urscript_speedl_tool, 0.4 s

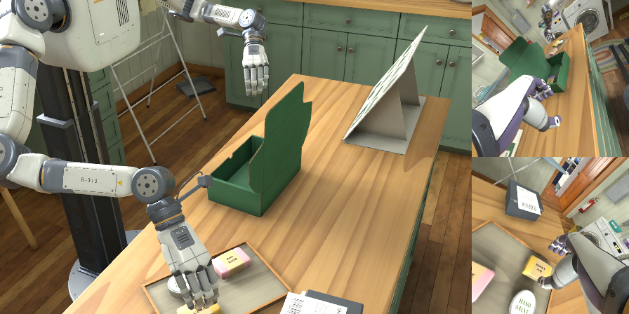R -95 738 667, 5 100 -7, 55 -9 -83, 66, tips 15 6 125, 21 87 126, 4 88 126, -12 88 122, -27 88 109. L 23 671 1410, 0 98 -22, 0 22 98, 48, tips 15 -15 124, 21 -78 125, 4 -78 125, -12 -79 121, -27 -81 109. Base. Camera 1624, -2 55 84, 100 3 0

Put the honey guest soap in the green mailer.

speedl(in_tool([-0.002, -0.015, 0.113, 0.00, -0.01, 0.10]), a=5) # right
rq_move(78) # right
set_thumb([0.000, 0.000, 0.000]) # right
set_index([0.000, 0.000, 0.000]) # right
set_middle([0.000, 0.000, 0.000]) # right
set_ring([0.000, 0.000, 0.000]) # right
set_little([0.000, 0.000, 0.000]) # right
speedl(in_tool([0.000, 0.000, 0.000, 0.00, 0.00, 0.00]), a=5) # left
rq_move(129) # left
set_thumb([0.000, 0.000, 0.000]) # left
set_index([0.000, 0.000, 0.000]) # left
set_middle([0.000, 0.000, 0.000]) # left
set_ring([0.000, 0.000, 0.000]) # left
set_little([0.000, 0.000, 0.000]) # left
set_base([0.000, 0.000, 0.000])
